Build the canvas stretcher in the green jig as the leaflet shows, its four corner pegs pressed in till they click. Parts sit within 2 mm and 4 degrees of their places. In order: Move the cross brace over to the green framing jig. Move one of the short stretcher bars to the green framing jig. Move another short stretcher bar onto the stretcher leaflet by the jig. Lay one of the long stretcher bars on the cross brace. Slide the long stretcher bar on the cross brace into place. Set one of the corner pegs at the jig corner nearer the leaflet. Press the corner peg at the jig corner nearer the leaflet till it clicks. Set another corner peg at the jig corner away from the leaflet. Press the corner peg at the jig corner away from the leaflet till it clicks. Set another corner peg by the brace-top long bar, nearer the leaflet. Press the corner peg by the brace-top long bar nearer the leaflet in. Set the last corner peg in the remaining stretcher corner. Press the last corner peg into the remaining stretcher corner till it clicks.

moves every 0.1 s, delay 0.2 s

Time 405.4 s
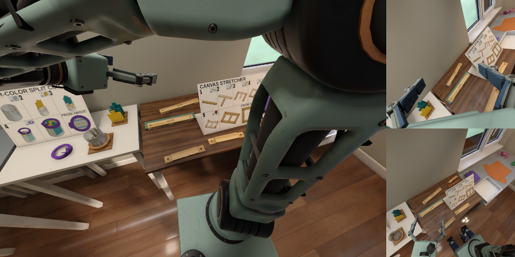C550 R462545339530545584590515459138e527501273

hold
B502498500
B506494500
B512489500
B517483500
B523477500
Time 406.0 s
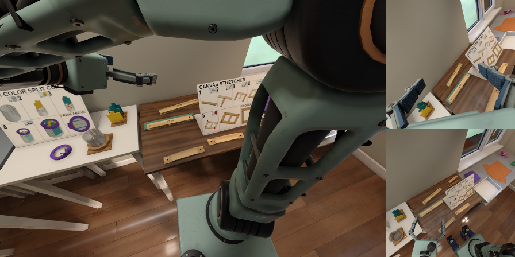C550 R462545339530545584590515459138e527501273

B527473500
B531470500
B534467500
B536465500
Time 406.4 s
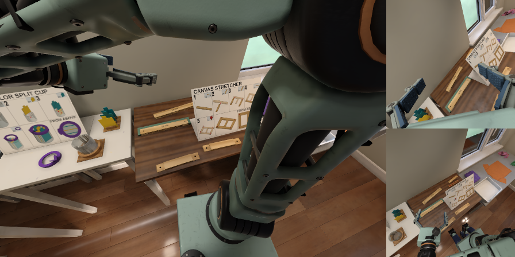C550 R462545339530545584590515459138e526501271

B537464501
B536465501
B535465500
B533468500
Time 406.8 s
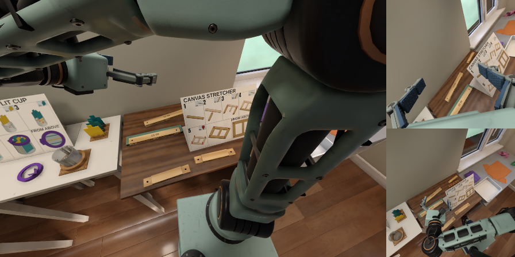C550 R462545339530545584590515459138e526501271

B530471500
B526475500
B521479500
B516484500
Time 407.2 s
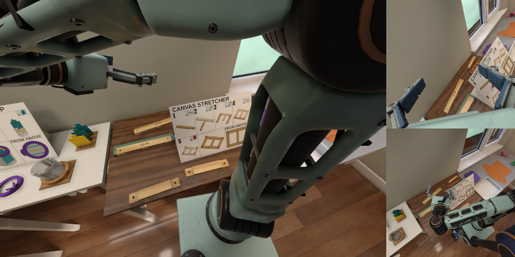C550 R462545339530545584590515459138e526501271

B510489500
B505495500
hold
hold
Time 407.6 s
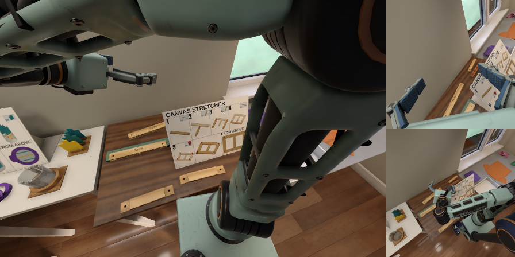C551 R462545339530545584590515459138e527501273

hold
hold
hold
R501493508500501500460
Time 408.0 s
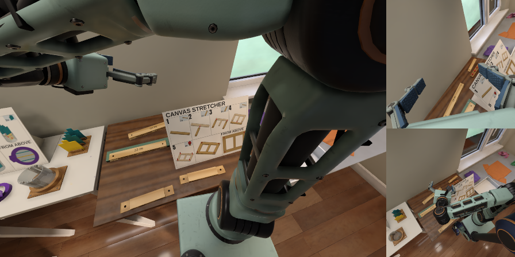C550 R462545339530545584590515459138e527501273

R503489517499502500460
R507505528498503500460
R512524535497505499460
R515535537497506499460
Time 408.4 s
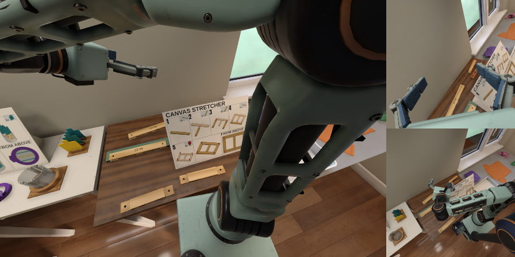C550 R463542344532546583589515457125e527501275

R517538535497506500460e500510535
R519539531497506500460e501510532
R521539532497507500500e502511530
R521538530497506501500e503511528
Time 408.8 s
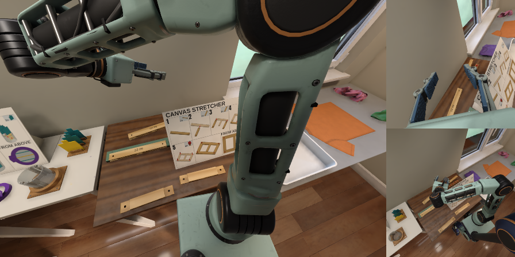C550 R470557360540549577585512449069e526505289

R523539529497506501500
R525539530497507500500
R525539529497507500500
R525538528496506501500e507516526
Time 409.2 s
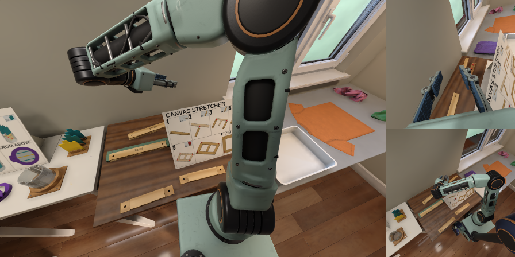C550 R479574373547553571579510440051e527510302

R527537527497506501500e509517526
R529538527497507501500
R528537527497507501500
R529536526497507501500
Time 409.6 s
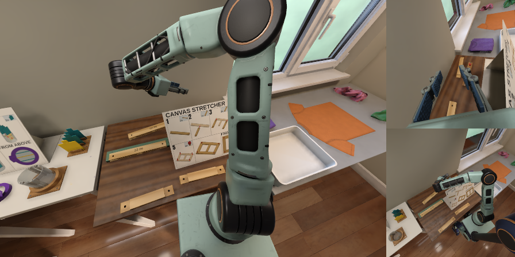C550 R491591386554556563572507431051e529517314

R530537526497507501500e510520523
R530536526497506502500e512522523
R531536526497507502500e512523521
R532535525498507502500e510523520
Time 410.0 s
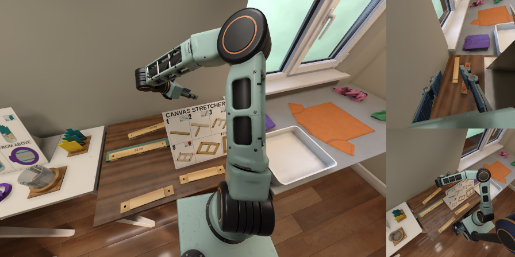C550 R503607398560560553564504423051e532526325

R531535523498507501500e510523519
R533536524498507501500e510525519
R533536524497507502500e510526517
R532534522498507502500e510525515
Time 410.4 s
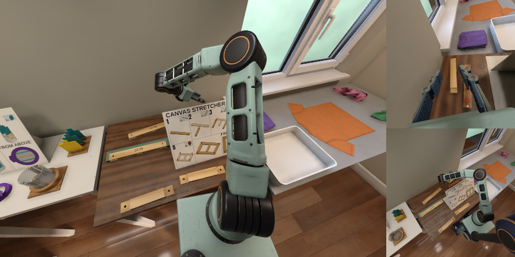C550 R518623409564563543555502416051e536536334

R532532520498507502500e510526514
R524528516499505502500e507521511
R515520510499504501500e504516508
R507510504
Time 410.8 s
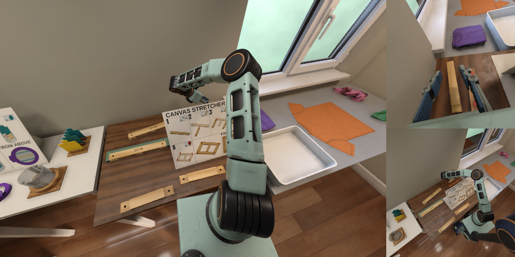C550 R532637418567566533544500410051e540548341

hold
hold
hold
hold
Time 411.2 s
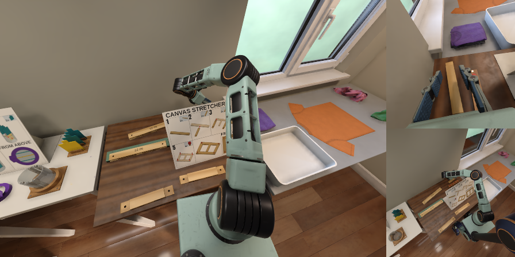C550 R534642420567567531542500409051e541553344

hold
R501509503500501501500
R502519505
R502525505500501500500
R501523504501501500500
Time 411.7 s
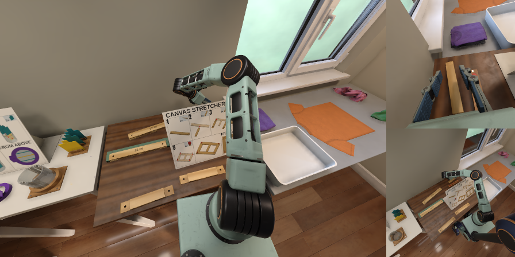C550 R535643421567567531542500409051e541554344

R501519502
R501515500
R500508499
hold
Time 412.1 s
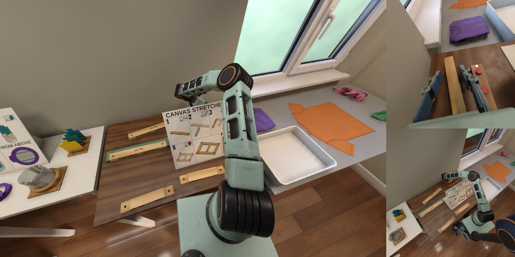C550 R535653422568567530540501408051e539560347

hold
R500500500500500500460
R500500500500500500460
R500500500500500500460
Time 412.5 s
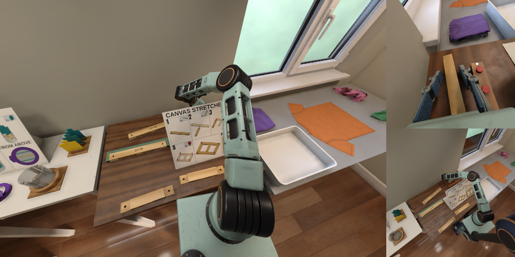C550 R535655422567567530541501409051e539561347

R500500500500500500460
R500500500500500500468
hold
R500493500e504499499
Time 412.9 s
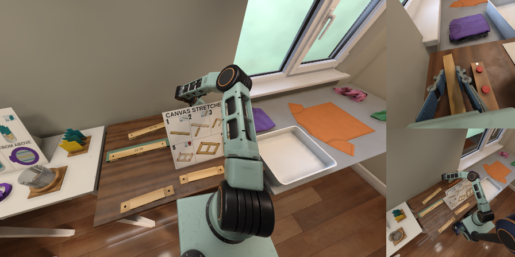C550 R535655422567567530541501409029e539561347

R500480500
R493471500500499500500
R478471498500496500500
R465475495500492500500
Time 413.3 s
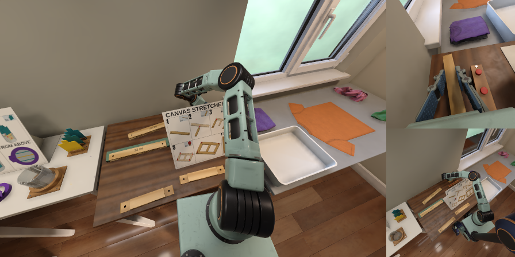C550 R535649422567567531541501409029e540559346

R458477492500489499500e489484493
R454479489500486500500e489484493
R453482488500485500500e489484492
R452484486500485500500e487485492
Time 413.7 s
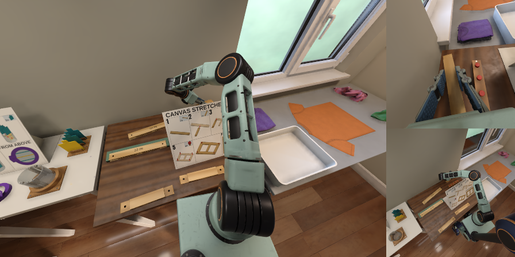C550 R520638419563567540553501415029e536551343

R452487484499486500500e486487492
R453490482499486500500e487489493
R452492480500486500500e487490493
R452494479500485500500e486492494
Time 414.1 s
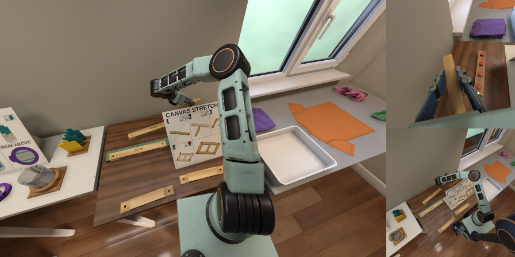C550 R499632413552567552570500429029e531544339

R453497477500485500500e486493494
R454499475500485501500e486494495
R455500474499486501500e485497496
R457503474499486500500e484499496
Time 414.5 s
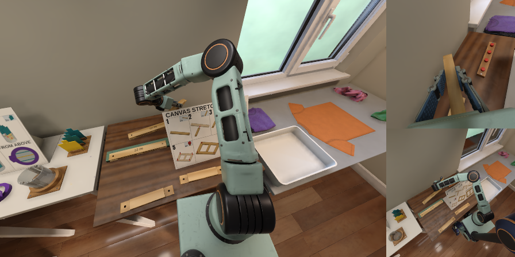C550 R478630403539567563585501447029e524541337

R456506473500485500500e483501497
R457508472500485500500e483502497
R459510470499486500500e483503498
R461511469499486500500e483504498
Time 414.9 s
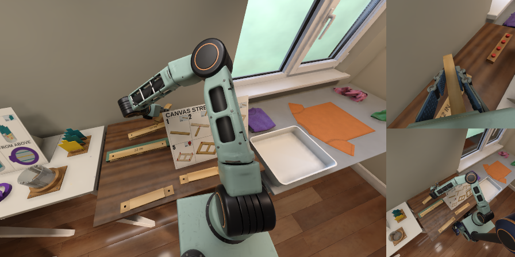C550 R459631391525567570594500466029e518540335

R461513468500485501500e482505498
R462515468500485501500e482507499
R462517467499485500500e481509499
R465519466499485500500e481511499
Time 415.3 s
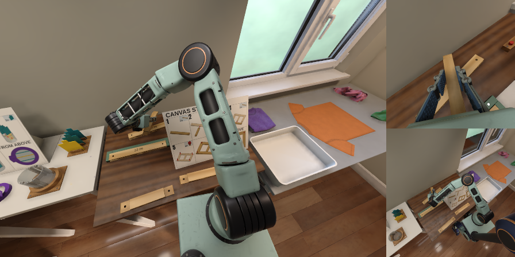C550 R441637378509567574599500488029e509542334

R468519467500486501500e481511499
R474518471500488501500e484510499
R480515478500490500500e488509499
R488510487499493500500
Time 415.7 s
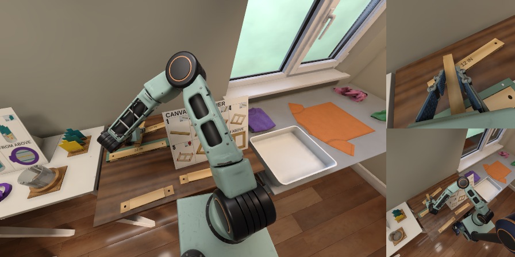C550 R426645364493567574600501509029e501547333

R495504494
hold
hold
hold
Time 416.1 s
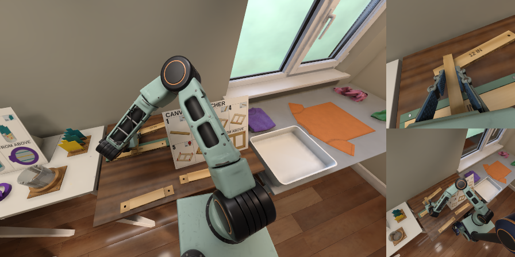C550 R422648359487567573599501517029e497549333

B496500500
B486499500
B473497500
B460496500
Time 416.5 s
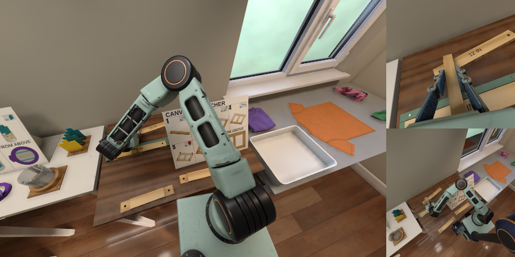C551 R422648359487568572599501517029e497549333

B449495500
B442494500
B441493501
B443494501
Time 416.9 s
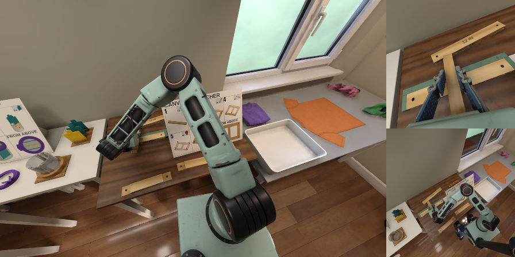C550 R422648359487568573599501517029e497549336

B447494500
B456495500
B467497500
B481498500
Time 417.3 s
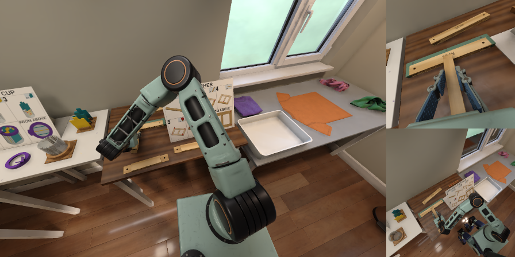C550 R422648359487567573599501517029e496549336

hold
hold
hold
hold
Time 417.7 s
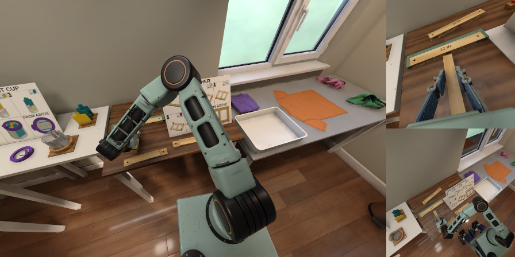C550 R422648359487567573599501517029e497549333

hold
hold
R499511508500501500500
R499520515501502500500
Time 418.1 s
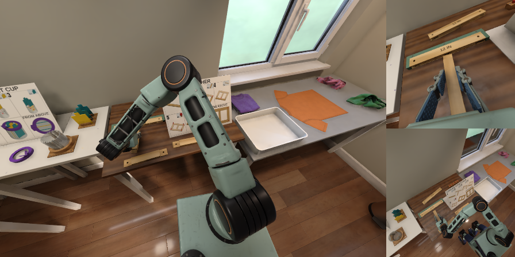C550 R422648359487567573599501517029e497549333

R498518513
R498509508
R499503505
R499501504
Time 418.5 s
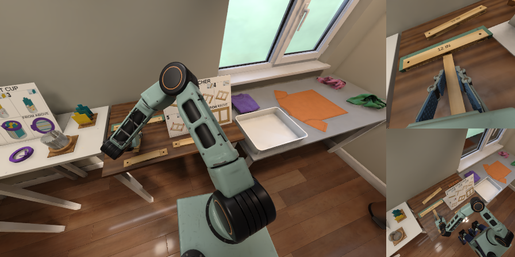C550 R421654364489567574599500515029e495553334

R498501503
R497501501
R499501502500497500500
R503501505499493500500e514498506
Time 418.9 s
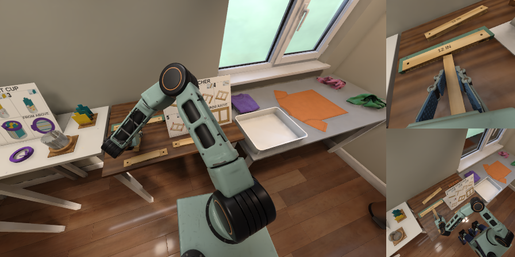C550 R421654365489567574599500515029e495554335

R506501508499490500500
R505501509499490500500
R502501509
R500501509
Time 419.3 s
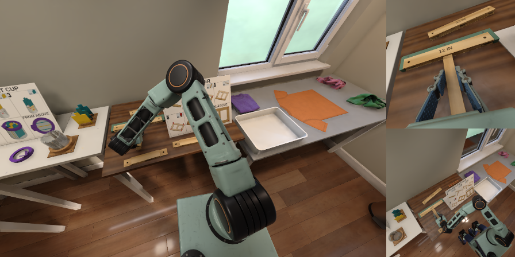C550 R422654368481567572597500526029e499553336

R498501509500500499500
R498501508
hold
R499501504
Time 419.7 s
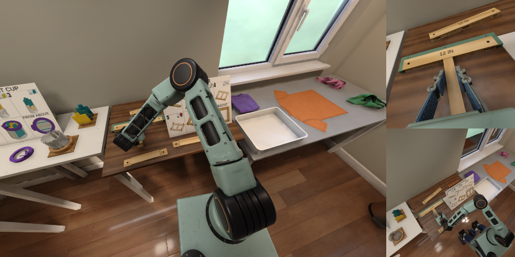C550 R422654371479567571596500529029e502552337

hold
hold
R499501504500500500513
hold
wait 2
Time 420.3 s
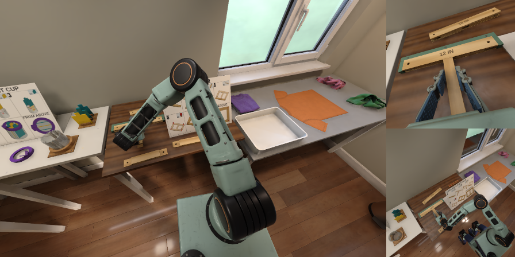C550 R422654372479567571596500528032e502552337

R500494499
R500484500
R499476500500496500500e513484496
R498473499499490500500e523480497
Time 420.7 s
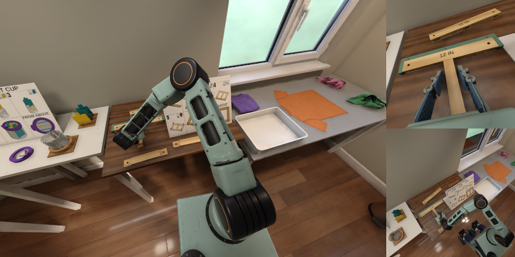C550 R422653372479567571596500529042e503552337

R496472500498485500500e528476495
R492470498498483500500e528475492
R486470497499481499500e524479491
R481474495499481499500e518484493
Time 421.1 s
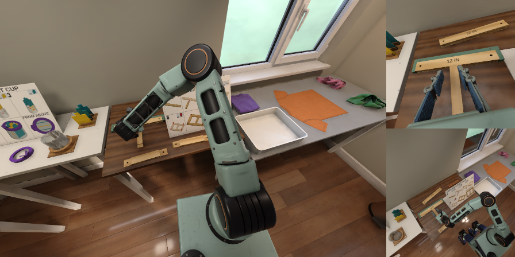C550 R420641372468568566590500544042e511543335

R477481492499481500518
R475488487499481500500
R478497481499481499500
R483505475499481499500
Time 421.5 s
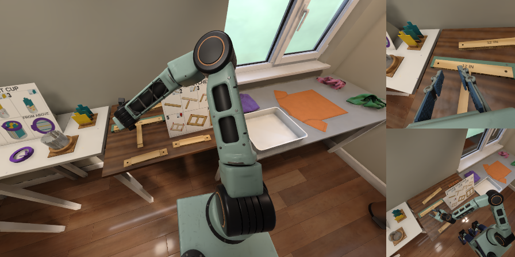C550 R411631369452570553574500567044e519536332

R492510472499481500500e509506506
R501512471499481501500
R507512471499481501500
R512511471499481500500
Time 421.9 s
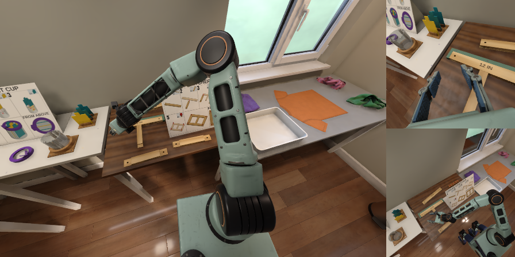C550 R406633358440571537552500586060e520536332

R516510472500481500500
R519509474500481500500
R521508474499481500500
R522507475499481501500
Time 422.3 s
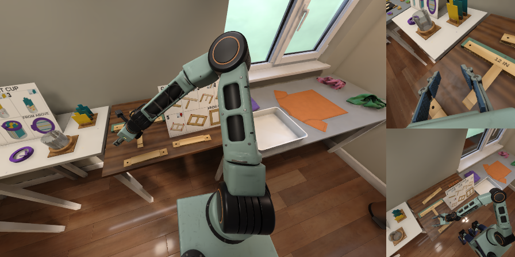C550 R411638346432571518525499597060e528537334

R523506476499481501500
R524505477499481501500
R524505477499481501500
R525504479499482501500
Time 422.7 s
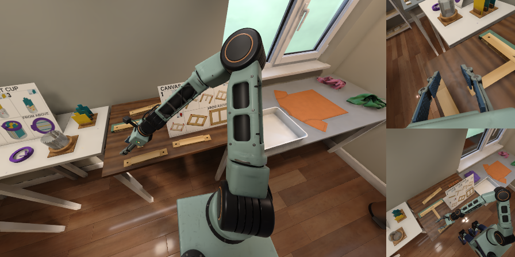C550 R421641335429570498497500600060e536535333

R522503483500484500500
R516502487500488500500
R510501492499492500500
hold
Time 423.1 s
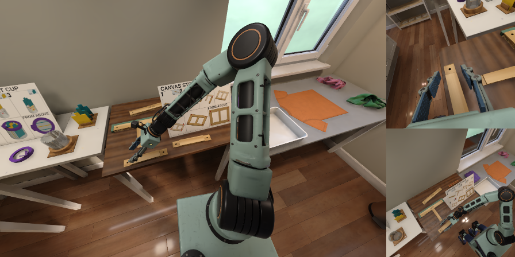C550 R431643327431569480472499596060e539532330

R500500500500499500500
hold
hold
R500500500
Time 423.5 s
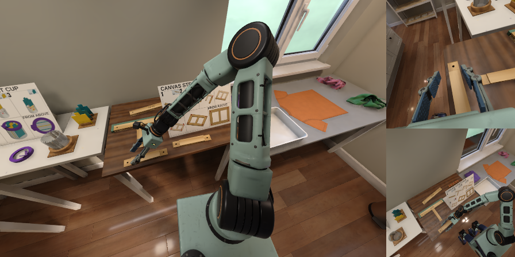C550 R432643326432569477467500595060e540531330

R500502500
R499509502
R498516505
R498520505500501500500
R499520503
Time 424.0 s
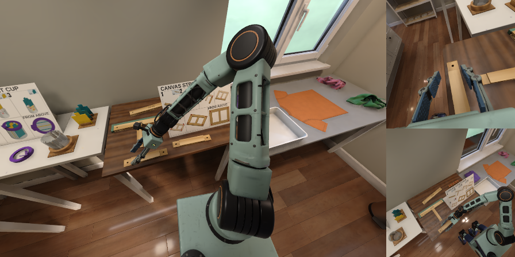C550 R432646326432569476467500595060e539533331

R500517501
R500514500
R500508500
hold
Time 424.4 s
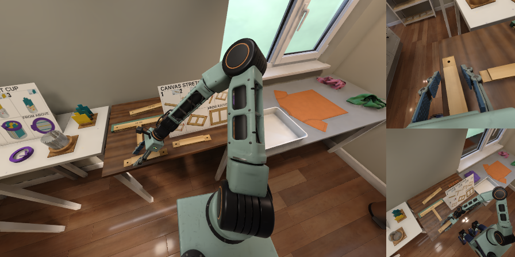C550 R432654327431569477468500595060e539541337

hold
R500500500500500500460
R500500500500500500460
R500500500500500500460
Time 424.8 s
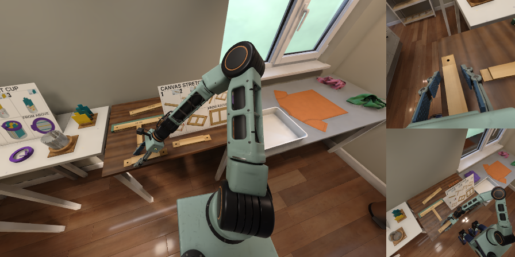C550 R432655327431569477468500595060e539543338

R500500500500500500460
R500500500500500500490
R500500500500500500490
R500498500500500500490
